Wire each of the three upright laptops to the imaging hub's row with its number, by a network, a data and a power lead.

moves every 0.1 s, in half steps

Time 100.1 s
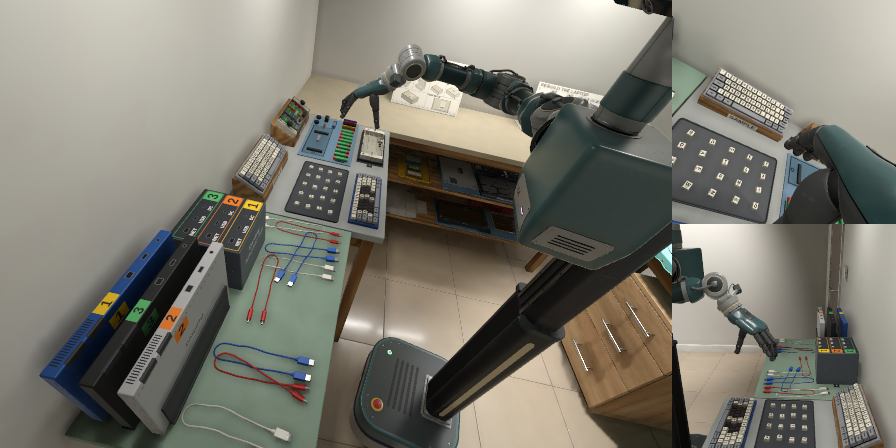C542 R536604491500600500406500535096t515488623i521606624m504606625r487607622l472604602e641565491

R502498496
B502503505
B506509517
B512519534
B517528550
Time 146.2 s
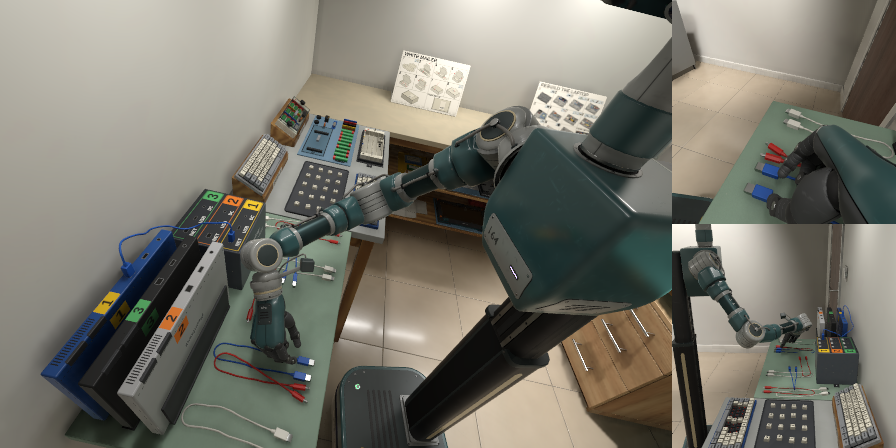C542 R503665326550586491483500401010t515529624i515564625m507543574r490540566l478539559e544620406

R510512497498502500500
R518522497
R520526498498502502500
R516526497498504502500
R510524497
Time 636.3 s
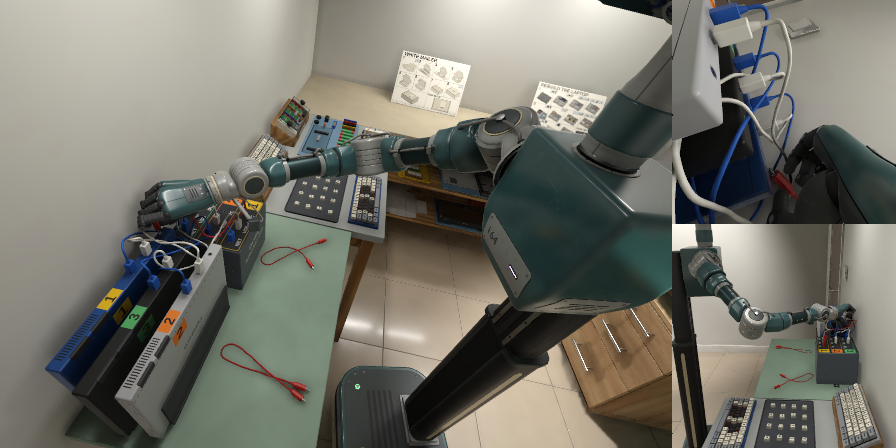C542 R422622367423564493462446424009t517530606i518564608m506544574r490540566l479539559e540601429

Rt501500500
Rt501505500i501495500
hold
Rt500504500i500495500
Rt500502500i500495500
Ri500495500
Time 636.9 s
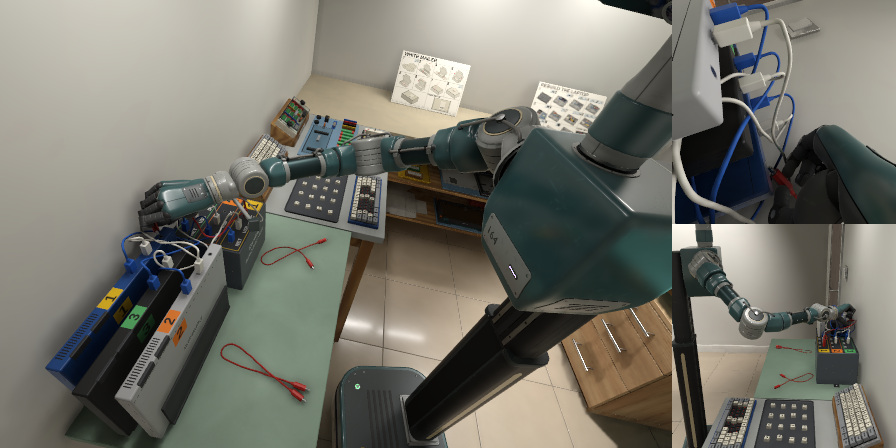C542 R422622367423564493462447424002t517534607i518558608m506544574r490540566l479539559e540601429

Rt500498499i500499499
Rt501502498i501496498m500500498r500500499l500500499
Rt501505497i501495497m500500497r500500497l501500497
Rm500500497
Rm500500497r500500497l501501497
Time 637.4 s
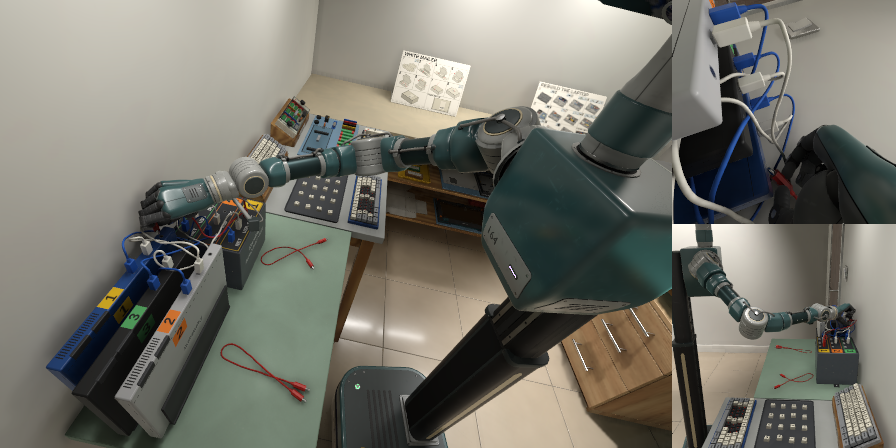C542 R422622367423564493462446424002t517534606i519557607m507544572r490540564l479539557e540601429

Rt501504498i501496498m500500497r500500497
Rt500502499i500497499m500500497r500500497l500500498
Rt500503499m500500497l500500498
Ri501496498m500500497r500501498
Ri501497499l500501499
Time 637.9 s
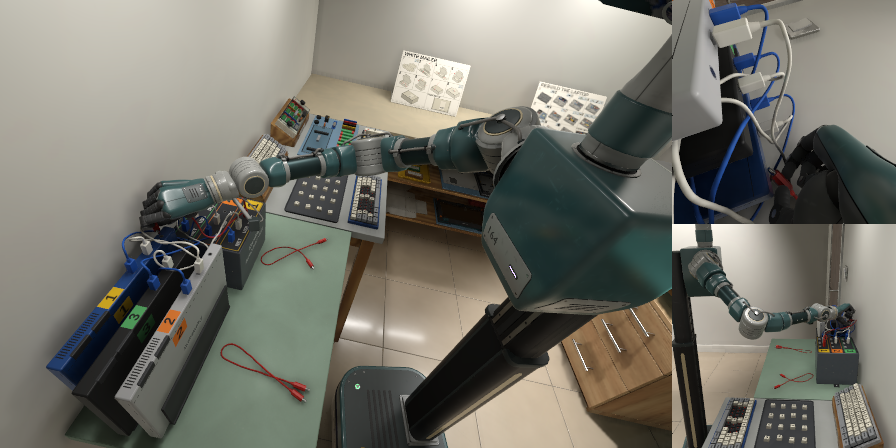C542 R422622367423564493462447424002t517534606i519557608m507544567r490540560l479540554e540601429

R504496496502498502500t501504498i501496498
R507492493504496502500r499501499
R509486491510492505500m500501499l500500499
R509482487517486511500r500501499
R507484483521482512500r500501499e462400531
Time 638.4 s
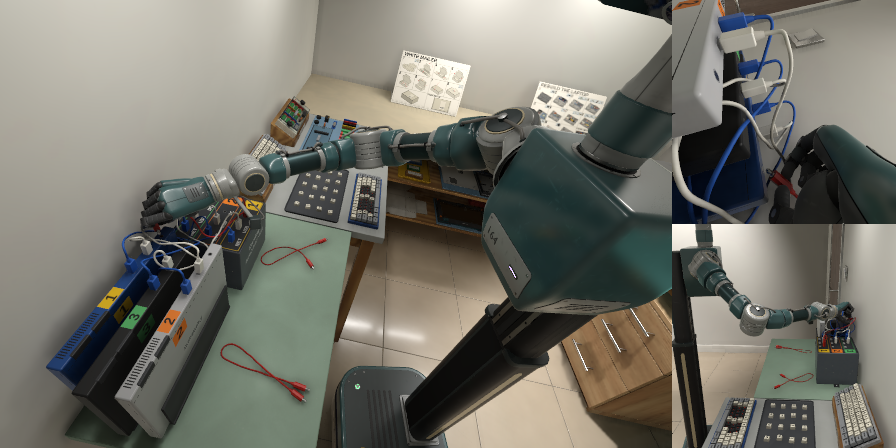C542 R423620366421561493469451419002t517534606i519556608m507545565r490541558l478541553e538595432

R507490487519484511500e456380528
R506492496515490507500e463390517
R510494497515490507500e468410505
R511494491517486509500e476424498
R511496485521480510500
